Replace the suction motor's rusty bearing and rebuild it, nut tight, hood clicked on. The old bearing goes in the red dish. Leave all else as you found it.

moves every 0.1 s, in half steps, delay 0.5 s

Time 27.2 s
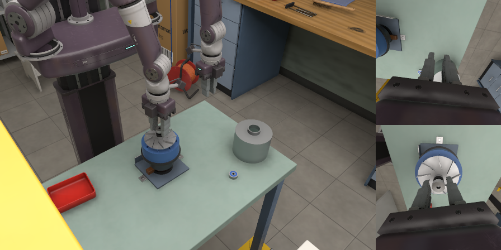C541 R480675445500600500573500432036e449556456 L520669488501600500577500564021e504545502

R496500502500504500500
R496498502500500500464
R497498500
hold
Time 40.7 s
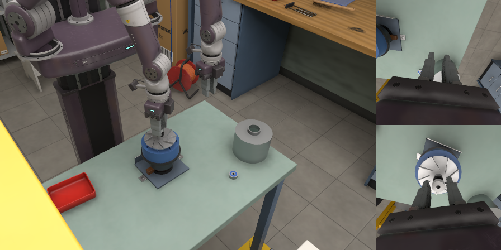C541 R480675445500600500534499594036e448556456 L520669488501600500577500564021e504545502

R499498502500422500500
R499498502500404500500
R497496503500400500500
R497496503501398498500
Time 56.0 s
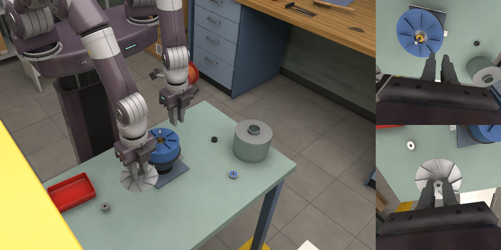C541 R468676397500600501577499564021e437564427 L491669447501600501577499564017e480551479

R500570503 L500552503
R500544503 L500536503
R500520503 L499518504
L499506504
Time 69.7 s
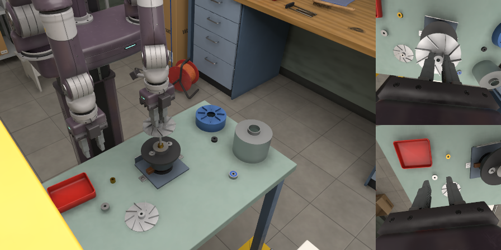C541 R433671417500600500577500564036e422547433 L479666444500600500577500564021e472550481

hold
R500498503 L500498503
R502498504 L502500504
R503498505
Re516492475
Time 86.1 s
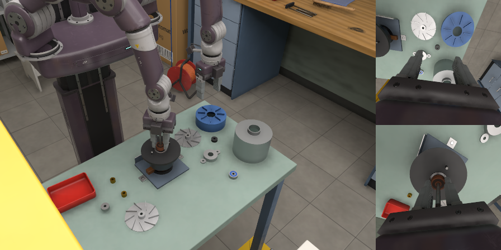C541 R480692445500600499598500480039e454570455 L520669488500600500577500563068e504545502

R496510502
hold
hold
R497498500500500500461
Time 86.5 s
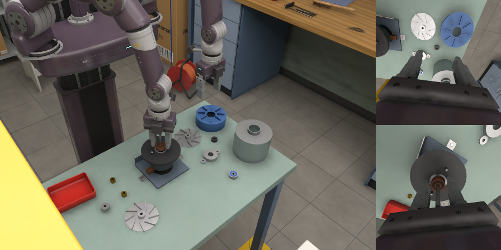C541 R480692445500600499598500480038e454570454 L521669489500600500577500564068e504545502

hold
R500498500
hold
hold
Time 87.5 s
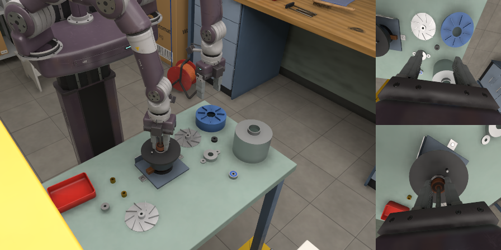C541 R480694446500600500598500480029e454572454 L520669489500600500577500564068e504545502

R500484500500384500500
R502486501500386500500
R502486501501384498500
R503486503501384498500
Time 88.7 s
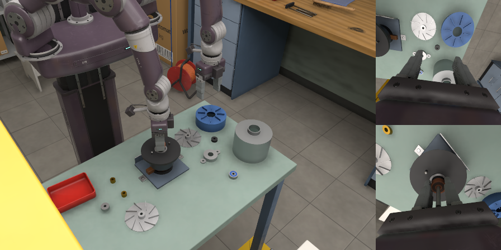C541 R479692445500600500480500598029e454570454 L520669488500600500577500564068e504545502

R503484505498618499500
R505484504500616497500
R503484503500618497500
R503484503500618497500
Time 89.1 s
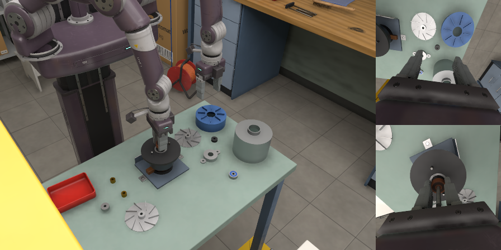C541 R479692445499600500460500592028e454570454 L520669488500600500577500564068e504545502

R503484503498618499500
R502484501498618499500
R502484501498618499500
R502484501500602497500
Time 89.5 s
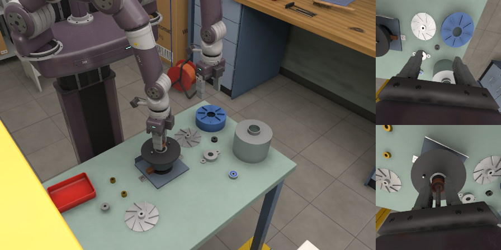C541 R480691445500600500539500592028e453569455 L520669488500600500577500564068e504545502

R500484500501524498500
R500484500501440498500
R500484500498396499500
R500484500498386499500
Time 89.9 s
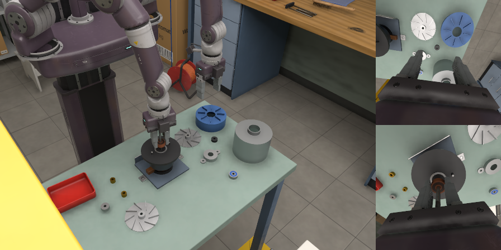C541 R480690445500600499595501532028e453569455 L520669489500600500577500564068e504545502

R502484501500384500500
R502484501501384498500
R502484501501382498500
R502486501501382498500
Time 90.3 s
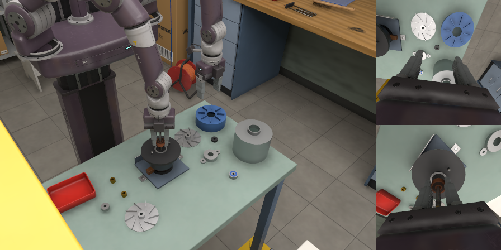C541 R480689445500600500599500512029e453568455 L521669489500600500577500564068e504545502

R503486503498384499500
R503486503500384497500
R503484503501382498500
R505484504501398498500
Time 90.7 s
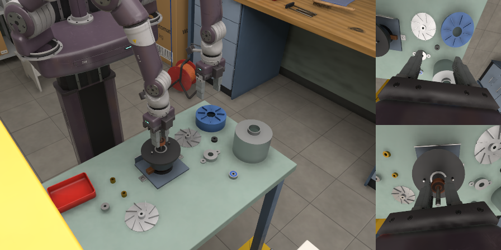C541 R480688445500600500559500581029e453567455 L520669488500600500577500564068e504545502

R503484505498476499500
R503484505498560499500
R503484505500604497500
R503484505500614497500
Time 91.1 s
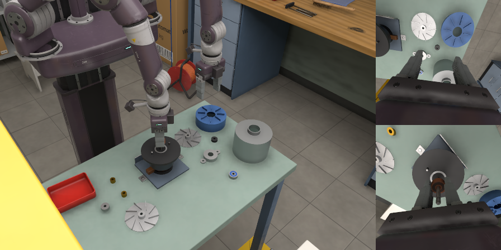C541 R479688445500600500480500598029e452567455 L520669488500600500577500564068e504545502

R503484505500616500500
R505484504500616500500
R503484503498616499500
R503484503500616497500
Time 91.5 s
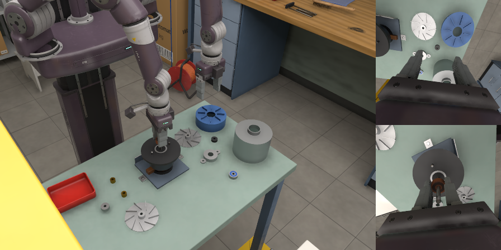C541 R479687445500600500461500592028e452566455 L520669488500600500577500564068e504545502

R503484503500616497500
R502484501498616499500
R502484501498616499500
R502486501498608499500
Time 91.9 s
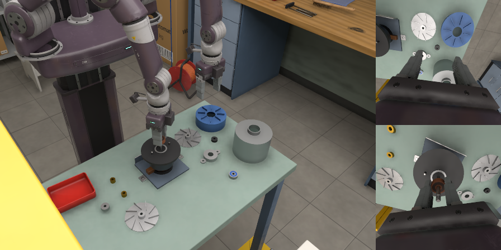C541 R479686445499600500541500591028e452565455 L520669488500600500577500564068e504545502

R500486500498568499500
R500488500498528499500
hold
hold
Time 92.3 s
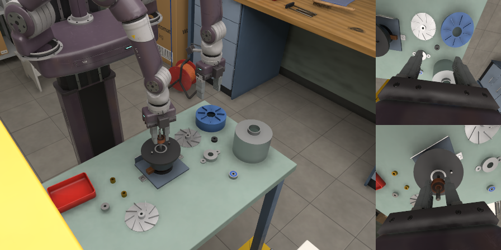C541 R480685445500600500595500532028e452565455 L520669489500600500577500564068e504545502

hold
R499488502500492500500
R499488502500452500500
R499486502500410500500
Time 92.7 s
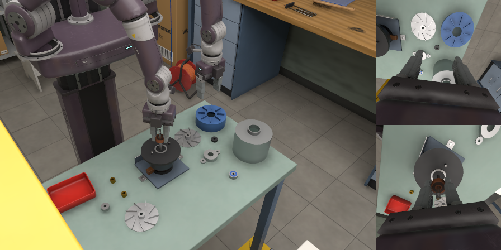C541 R480685445500600500598500481028e452564455 L521669489500600500577500564068e504545502

R500486500501388498500
R500486500501384498500
R500486500501384498500
R502486501500384500500
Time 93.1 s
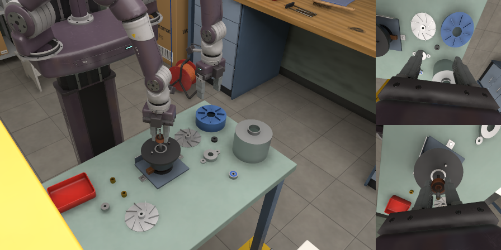C541 R480685445500600500599500485028e452564455 L521669489500600500577500564068e504545502

R502486501498382499500
R503486503500382497500
R503484503501382498500
R503484503501384498500
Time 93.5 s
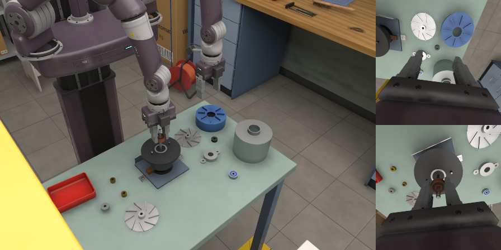C541 R480684445500600500581500559029e451564455 L520669489500600500577500564068e504545502

R503484503501384498500
R503484505500398497500
R503484505498474499500
R503484505498558499500
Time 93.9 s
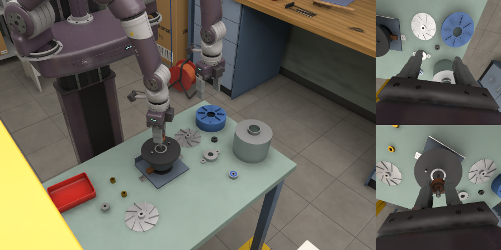C541 R479683445500600500511500599029e451563455 L520669488500600500577500564068e504545502

R503484505501604498500
R503484505500614497500
R503484505498616499500
R505484504498616499500
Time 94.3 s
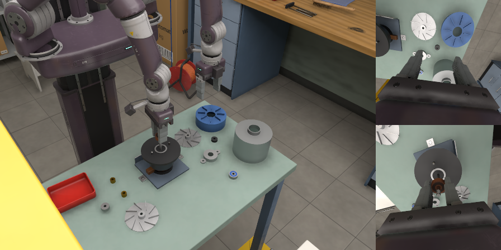C541 R479683445500600500443500582029e451563455 L520669488500600500577500564068e504545502

R503484503501616498500
R503484503500614497500
R503484503498614499500
R502484501498616499500
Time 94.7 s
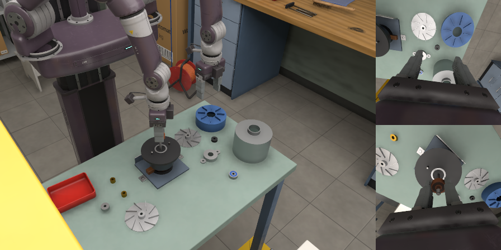C541 R479682445500600500511500599028e450562455 L520669488500600500577500564068e504545502

R502486501498616499500
R502486501498600499500
R500486500498524499500
R500486500501440498500
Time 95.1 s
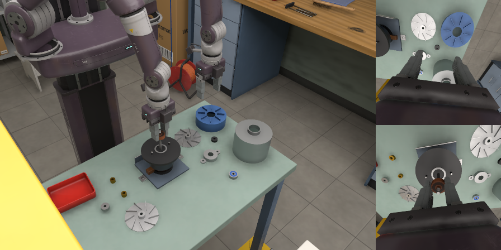C541 R480681445500600500580500560028e450561456 L520669489500600500577500564068e504545502

R500484500501396498500
R500484500501386498500
R502484501501382498500
R502484501498382499500
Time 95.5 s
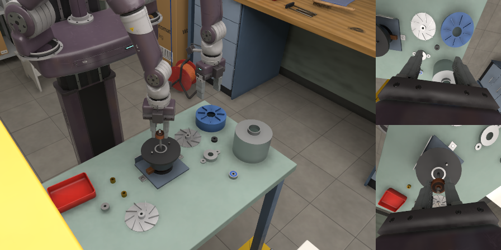C541 R480680445499600500600501492028e450561456 L520669489500600500577500564068e504545502

R502484501498384499500
R503484503501384498500
R503484503501382498500
R503484503500382497500
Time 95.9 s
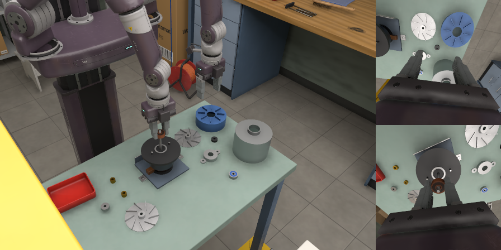C541 R480680445500600501581500559029e450560456 L520669489500600500577500564068e504545502

R503484503500382497500
R503486505501398498500
R503486505500476500500
R503484505498560499500
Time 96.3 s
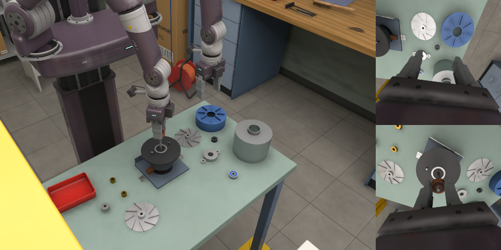C541 R479679445500600501511499599029e449560456 L520669488500600500577500564068e504545502

R503484505500604497500
R503484505500614497500
R503484505501614498500
R505484504500614497500
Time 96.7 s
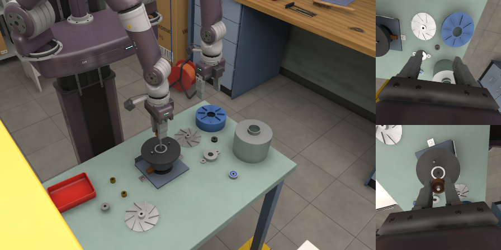C541 R480678445499600500443499582029e449559456 L520669488500600500577500564068e504545502

R503484503500616497500
R503484503498616499500
R503484503498616499500
R502484501498616499500
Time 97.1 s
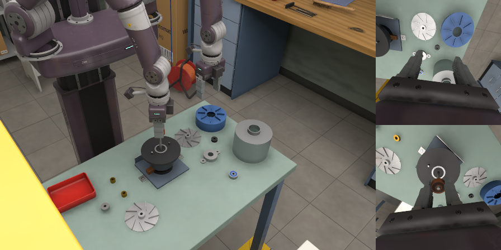C541 R479677445500600500511500599028e449558456 L520669488500600500577500564068e504545502

R502484501500616497500
R500486500500608497500
R500488500498570499500
R499488502
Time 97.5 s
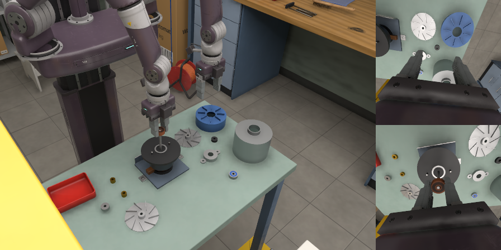C541 R480677445499600500580501560028e449558456 L520669489500600500577500564068e504545502

R499490502500506500500
hold
hold
hold
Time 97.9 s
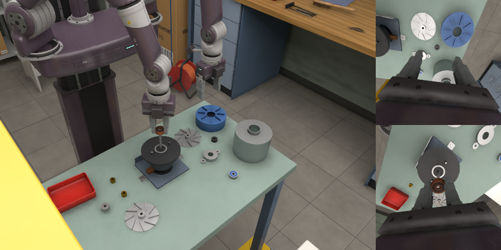C541 R480676445500600500599500486028e448557456 L520669489500600500577500564068e504545502

R499490502498492499500
R499488502498454499500
R499486502500410500500
R499486502500388500500
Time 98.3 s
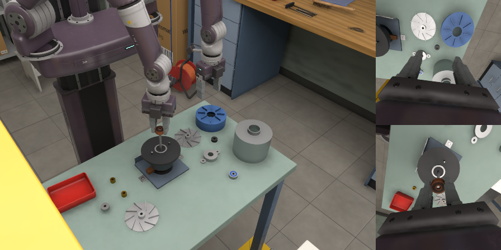C541 R480676445500600500598500480028e448557456 L520669488500600500577500564068e504545502

R500486500501384498500
R500486500501384498500
R502486501500384500500
R502486501500384500500
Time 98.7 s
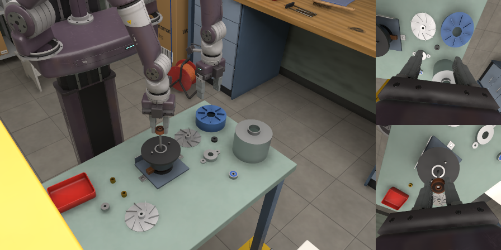C541 R480676445500600499600500501028e448557457 L520669489500600500577500564068e504545502

R502486501501384498500
R503488503501384498500
R503490503501384498500
R500492503501382498500
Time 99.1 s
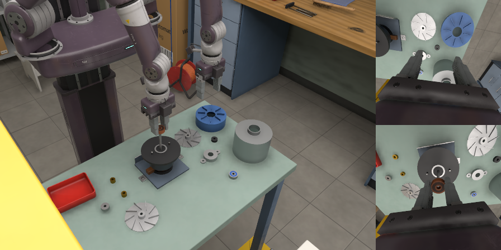C541 R480675445500600500567500574029e448556456 L520669489500600500577500564068e504545502

R495496503500400500500
R494496500500478500500
R494496500500560500500
R494496500500604500500
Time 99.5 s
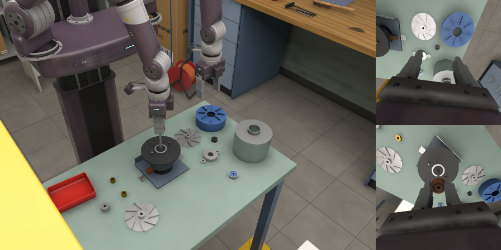C541 R480673445500600500490500600029e447555456 L520669488500600500577500564068e504545502

R496494502499614502500
R497494500500616500500
R497494500500614500500
R497494500500614500500
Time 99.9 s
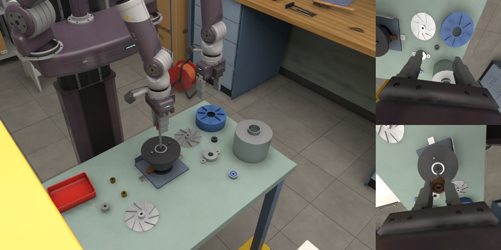C541 R481672445500600500452500588028e447555457 L521669489500600500577500564068e504545502

R497494500500614500500
R497494500500616500500
R497494500498614499500
R499494502498614499500
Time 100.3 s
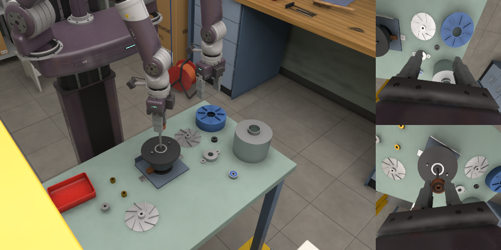C541 R480672445501600500531500595028e446554457 L521669489500600500577500564068e504545502

R499492502500606500500
R497480500500568500500
R497468500500526500500
R497474500
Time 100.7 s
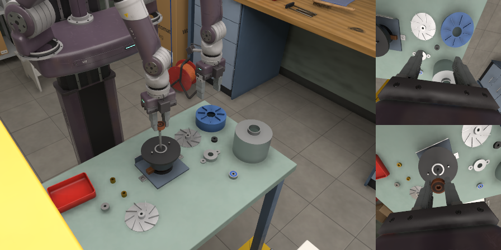C541 R480671445500600500591500541028e446553457 L520669489500600500577500564068e504545502

hold
hold
hold
hold
